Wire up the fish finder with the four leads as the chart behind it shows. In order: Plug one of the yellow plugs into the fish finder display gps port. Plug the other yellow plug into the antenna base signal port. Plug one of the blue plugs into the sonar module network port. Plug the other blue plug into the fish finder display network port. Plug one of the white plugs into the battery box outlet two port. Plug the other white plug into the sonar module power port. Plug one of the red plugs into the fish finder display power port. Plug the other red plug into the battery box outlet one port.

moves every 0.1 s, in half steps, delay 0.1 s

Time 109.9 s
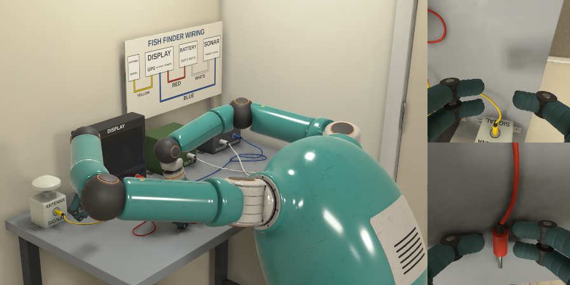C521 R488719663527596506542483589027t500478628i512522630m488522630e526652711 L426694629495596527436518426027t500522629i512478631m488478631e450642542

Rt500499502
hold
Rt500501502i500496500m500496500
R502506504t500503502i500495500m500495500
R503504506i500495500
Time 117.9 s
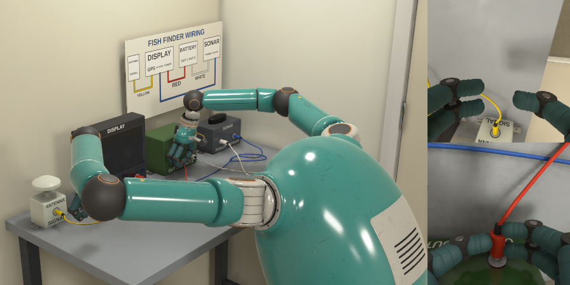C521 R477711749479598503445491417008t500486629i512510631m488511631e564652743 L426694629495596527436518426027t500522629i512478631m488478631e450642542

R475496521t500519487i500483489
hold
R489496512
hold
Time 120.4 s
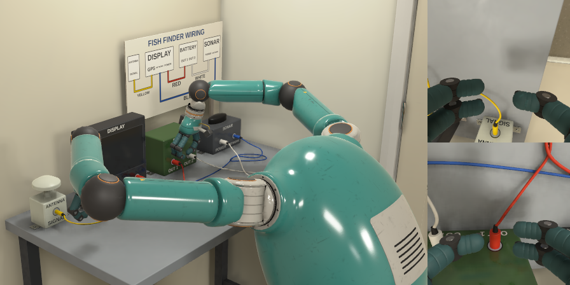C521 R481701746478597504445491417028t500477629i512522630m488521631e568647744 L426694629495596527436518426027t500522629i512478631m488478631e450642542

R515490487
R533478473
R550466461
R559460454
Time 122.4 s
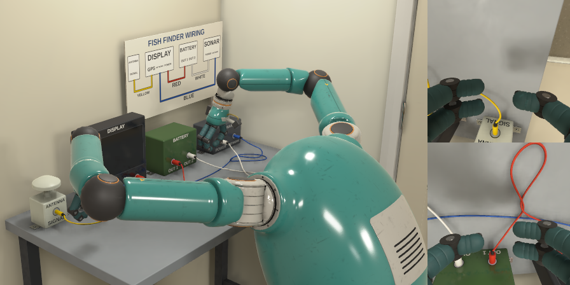C521 R503687729478597504445491417028t500477629i512522630m488521631e587638746 L426694629495596527436518426027t500522629i512478631m488478631e450642542

done
